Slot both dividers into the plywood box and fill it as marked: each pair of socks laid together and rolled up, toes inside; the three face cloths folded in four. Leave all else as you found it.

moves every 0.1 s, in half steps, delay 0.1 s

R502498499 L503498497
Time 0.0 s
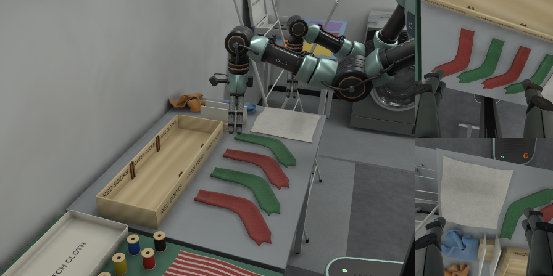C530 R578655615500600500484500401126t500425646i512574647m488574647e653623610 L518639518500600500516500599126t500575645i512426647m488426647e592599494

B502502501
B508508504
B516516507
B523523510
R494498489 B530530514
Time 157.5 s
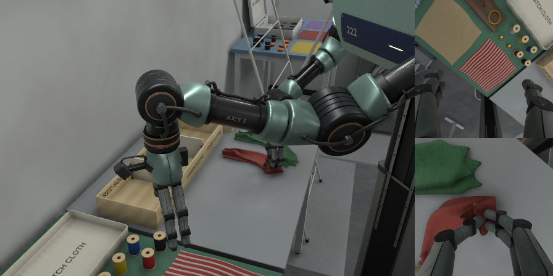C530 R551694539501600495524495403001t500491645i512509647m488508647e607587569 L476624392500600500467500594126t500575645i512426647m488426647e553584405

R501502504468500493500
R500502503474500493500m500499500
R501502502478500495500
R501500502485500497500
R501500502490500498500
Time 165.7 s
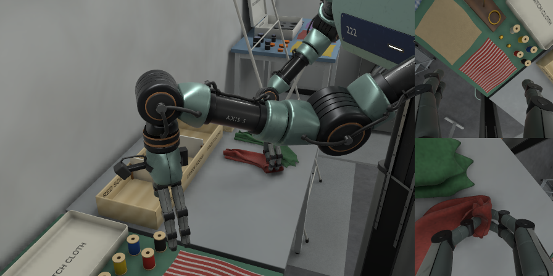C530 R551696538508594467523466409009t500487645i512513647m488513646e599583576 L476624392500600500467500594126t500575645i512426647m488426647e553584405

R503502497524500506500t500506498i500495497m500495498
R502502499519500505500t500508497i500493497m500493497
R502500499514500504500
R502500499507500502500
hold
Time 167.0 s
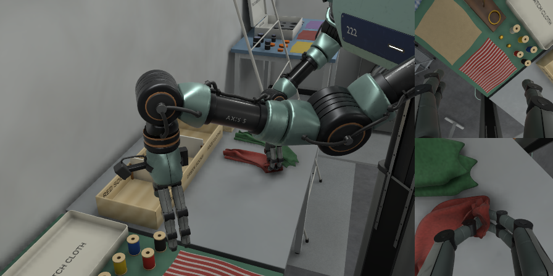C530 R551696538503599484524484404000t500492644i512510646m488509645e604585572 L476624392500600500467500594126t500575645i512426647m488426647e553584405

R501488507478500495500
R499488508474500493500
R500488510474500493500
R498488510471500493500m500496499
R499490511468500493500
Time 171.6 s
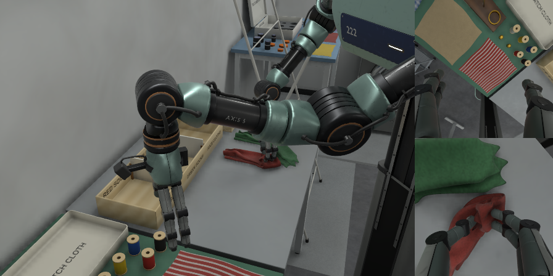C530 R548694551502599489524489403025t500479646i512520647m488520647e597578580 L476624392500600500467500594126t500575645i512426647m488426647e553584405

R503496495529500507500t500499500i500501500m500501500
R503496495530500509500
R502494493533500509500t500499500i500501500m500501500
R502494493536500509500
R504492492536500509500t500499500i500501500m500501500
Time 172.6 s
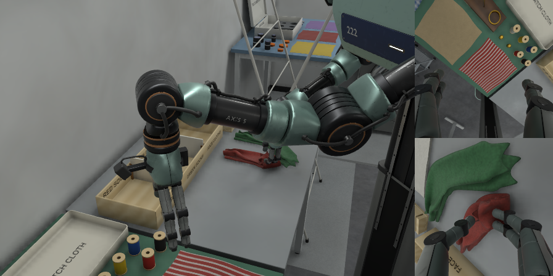C530 R548691549489589543522545413029t500477646i512522647m488522647e616595551 L477624392500600500467500594126t500575645i512426647m488426647e553584405

R503498497511500504500
R503498500
R502498499
hold
hold
hold
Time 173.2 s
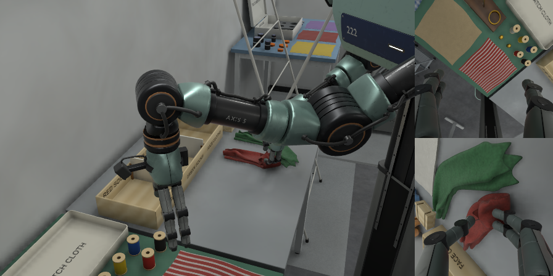C530 R548690549488586549520551416029t500477646i512522647m488522647e618597544 L476624392500600500467500594126t500575645i512426647m488426647e553584405

hold
R501498502
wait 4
R503500497504500502500t500502500i500498500m500499500
R503500495507500502500t500505500i500496500m500496500
R504500492510500502500t500503499i500497499m500497499
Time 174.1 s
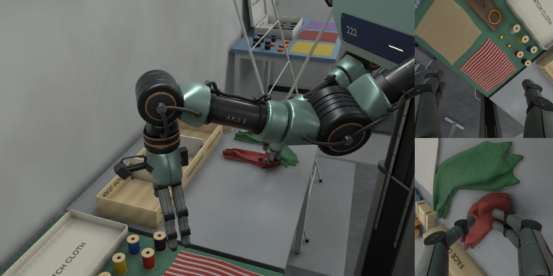C530 R548690549487586550520552417028t500477646i512522647m488522647e618598544 L476624392500600500467500594126t500575645i512426647m488426647e553584405

R504500492513500503500t500503500i500496500m500497500
R504500492513500503500t500502499i500498499m500498499
R503500495510500502500t500505499i500496499m500496499
R503500497501500502500t500501500i500499500m500499500
R503500500494500499500t500503500i500498500m500498500
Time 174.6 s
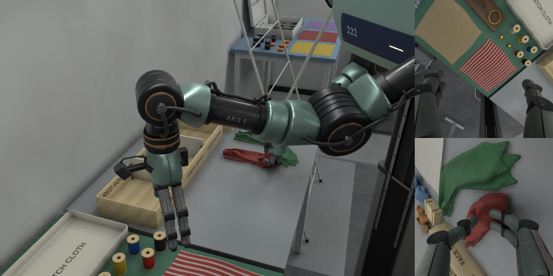C530 R549691547486580558519560422016t500483645i512516646m488517646e620600536 L476624391500600500467500594126t500575645i512426647m488426647e553584405

R503502503490500498500t500501501i500499501m500499501
R503502503486500496500t500501500i500499500m500499500
R501500502482500497500t500505498i500496499m500496499
R500500503478500495500t500501500i500499500m500499500
R501502504474500493500t500503499i500497499m500498499
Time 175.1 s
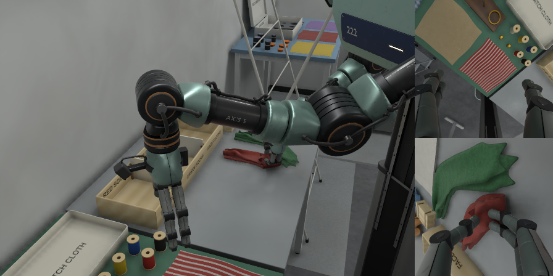C530 R549691547487586550520551417013t500485645i512515646m488515646e619598542 L476624392500600500467500594126t500575645i512426647m488426647e553584405

R501502504471500493500t500505499i500496499m500496499
R501502504468500493500t500507497i500495498m500495498
R501502504467500491500t500505498i500496499
R498502504467500491500t500502500m500498500
R501502504465500492500t500499501m500500501
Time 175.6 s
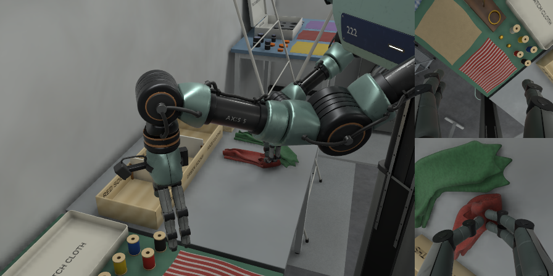C530 R549693548494597524523525406000t500492642i512510645m488510644e612591561 L476624392500600500467500594126t500575645i512426647m488426647e553584405

R501502504464500491500i500500501
R501502504464500491500t500498501i500501501
R503502503464500491500m500501501
R503500503465500492500t500498502i500501501
R501500504468500493500t500498501i500502501m500501501
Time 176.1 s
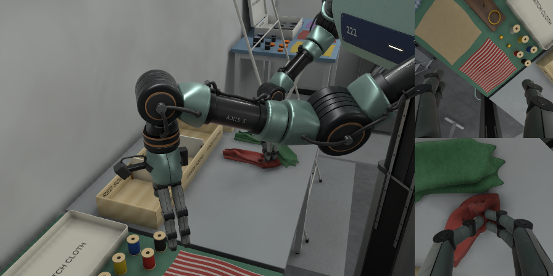C530 R549694548503599489524488404002t500491644i512509645m488511646e598579579 L476624392500600500467500594126t500575645i512426647m488426647e553584405

R501500502471500493500
R501500502471500493500
R501500502474500493500
R501500502476500494500t500499501m500501500
R502498499478500495500t500496501i500503500m500503500
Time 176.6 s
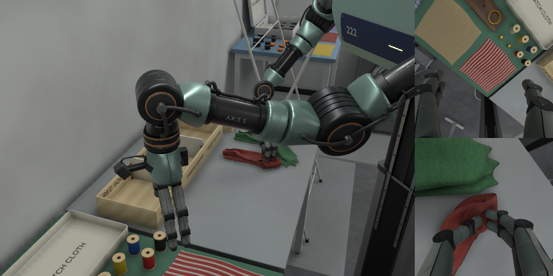C530 R548694549509593464522462410005t500489645i512511646m488511646e592578581 L476624392500600500467500594126t500575645i512426647m488426647e553584405

R502496499478500495500t500495501i500504500m500504500
R502496499481500495500t500494500i500505500m500504500
R502496499485500497500t500494500m500503500
R503496497489500499500t500493500i500504500m500504500
Rt500494500i500503500
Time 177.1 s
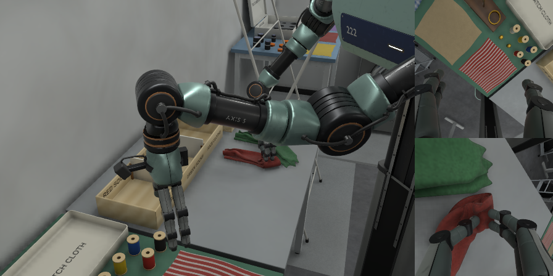C530 R548694549512585449521447418015t500484645i512515646m488516646e590581580 L476624392500600500467500594126t500575645i512426647m488426647e553584405

R505496496500500500500t500492500i500505500m500505500
R505496493503500500500
R503496495506498501500t500492500i500505500m500505500
R503496495507496502500t500494501
R504496492507496502500t500493501i500505500m500504500
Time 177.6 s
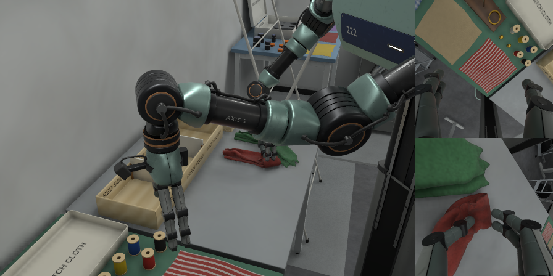C530 R549693548513585449521447418029t500475645i512521646m488521646e590580580 L476624392500600500467500594126t500575645i512426647m488426647e553584405

R505496493507498502500i500503500
R505498493510498502500t500494500i500504500m500504500
R506500492514496504500
R505500491518496506500t500495500i500504500m500504500
R507502489524496506500t500496501
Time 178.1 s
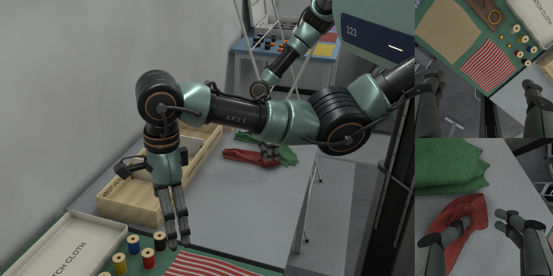C530 R549693546512590459526457414042t500468645i512527646m488527646e592578581 L476624392500600500467500594126t500575645i512426647m488426647e553584405

R507504489528494508500t500496501i500503500m500503500
R507504489530494509500
R506504492530496509500t500498501
R505504493530496511500
R503504495527496511500t500501500
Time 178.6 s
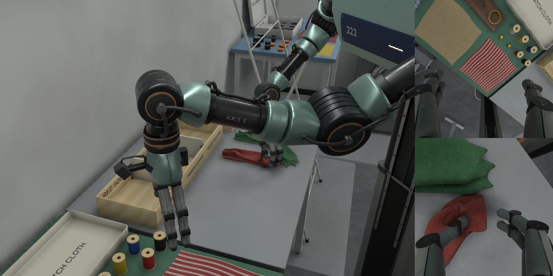C530 R550694544506599484532483407048t500465646i512530646m488530646e600582576 L476624392500600500467500594126t500575645i512426647m488426647e553584405

R503506495529498510500
R503506495529498510500i500501500m500501500
R505506496526496510500t500501500
R502504496523496509500t500501500
R502504496516498507500t500501500
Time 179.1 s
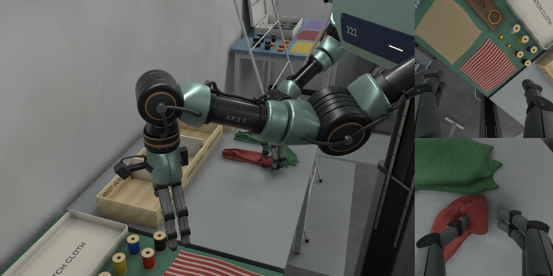C530 R551696544497600509535510407048t500466646i512531646m488531646e610590564 L476624392500600500467500594126t500575645i512426647m488426647e553584405

R503502497512500505500
Rt500501499
Rt500502499
hold
hold
R503500500504500502500t500500501
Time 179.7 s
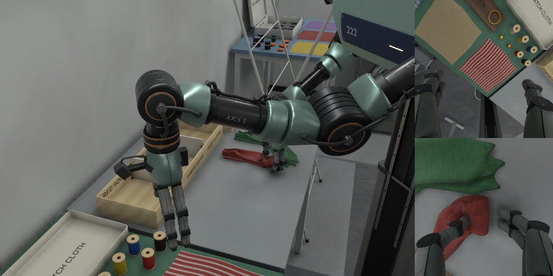C530 R551697544494598516535517408046t500468645i512531646m488531646e613591560 L476624392500600500467500594126t500575645i512426647m488426647e553584405

R503498500510500502500
R503496500515500506500t500503500i500497500m500497500
R501496502519500507500t500506498i500495499m500495499
R501494502520500509500t500501500i500499500m500499500
R502494499520500509500t500497500i500502500m500502500
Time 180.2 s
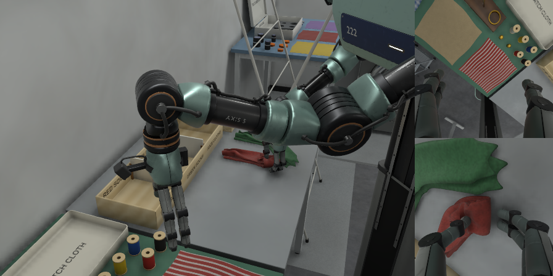C530 R550696544490596526534527410041t500471645i512529646m488529646e616593554 L476624392500600500467500594126t500575645i512426647m488426647e553584405

R502494499520500509500t500496501i500503501
R502494499519500507500t500496500i500504500m500504500
R502492499519500507500t500497500i500503500
R502492499519500507500t500497500i500503500m500503500
R503494500515500506500
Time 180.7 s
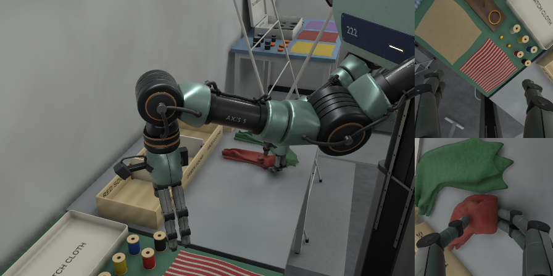C530 R550695545483589543531546417048t500467645i512532646m488532646e621597543 L476624392500600500467500594126t500575645i512426647m488426647e553584405

R503496500510500502500
R502498499504500502500
hold
hold
hold
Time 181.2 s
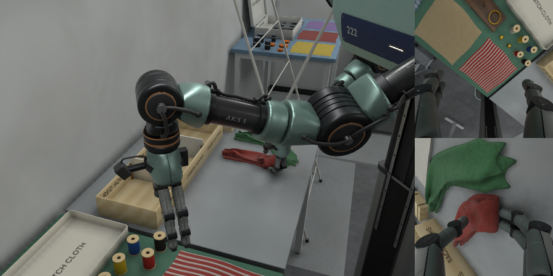C530 R550694545481585549530553421051t500465645i512534646m488533646e622598538 L476624392500600500467500594126t500575645i512426647m488426647e553584405

R503498500t500499500i500501500m500501500
R503498503t500497500i500503500m500503500
R501498504497500500500
R498498504496500498500t500496500i500504500m500504500
R498498504495500497500m500504500
R498498507493500498500t500496500i500504500m500504500
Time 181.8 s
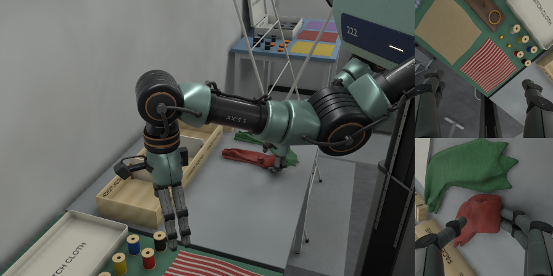C530 R550694546482586547531550419059t500461645i512537646m488537646e621597541 L477624392500600500467500594126t500575645i512426647m488426647e553584405

R499498508492500496500t500496500i500505500m500504500
R499498508492500496500t500496500m500504500
R498498507492500496500t500495500i500507500m500505500
R498498507490500498500
R499498508490500498500t500495500i500508500m500505500
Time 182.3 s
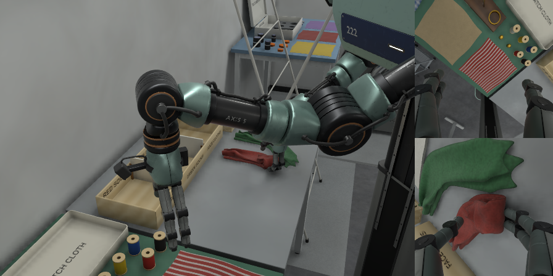C530 R549694548485590540532543416071t500455645i512543646m488543646e618595549 L476624392500600500467500594126t500575645i512426647m488426647e553584405

R501498507492500496500i500507500
R501498507492500496500t500495500i500509500m500505500
R498500507490500498500i500508500
R498502507490500498500t500495500i500510500m500505500
R498502507490500498500t500497500i500508500
